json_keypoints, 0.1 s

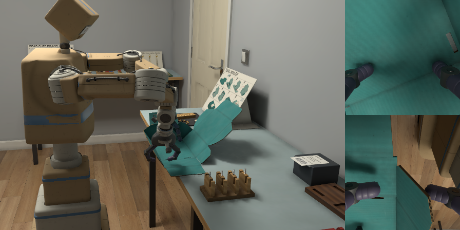R 371 -171 19, 1 34 -94, -100 2 0, 48, tips 0 -32 131, 0 32 130. L 488 35 19, 28 -19 -94, 55 84 0, 70, tips 0 44 146, 0 -43 146. Base. Camera 82 -1463 589, 24 93 -27, 97 -24 2
{"right": {"points": [370.6, -212.8, 132.0, 405.0, -172.0, 19.3, 337.5, -170.9, 19.4], "thumb": [0.0, -32.4, 130.6], "index": [0.0, 31.7, 130.4]}, "left": {"points": [455.0, 57.6, 131.7, 513.0, 73.3, 18.4, 463.7, -2.6, 18.8], "thumb": [0.0, 43.9, 146.0], "index": [0.0, -43.2, 146.1]}, "base": [0.0, 0.0, 0.000]}

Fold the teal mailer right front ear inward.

{"right": {"points": [387.3, -212.1, 145.6, 421.8, -171.3, 32.9, 354.0, -170.2, 33.0], "thumb": [0.0, -33.0, 131.1], "index": [0.0, 31.9, 130.2]}, "left": {"points": [455.0, 57.5, 125.3, 513.5, 75.2, 12.0, 462.8, -3.1, 12.0], "thumb": [0.0, 44.9, 145.8], "index": [0.0, -45.2, 147.5]}, "base": [0.1, 0.0, 0.000]}
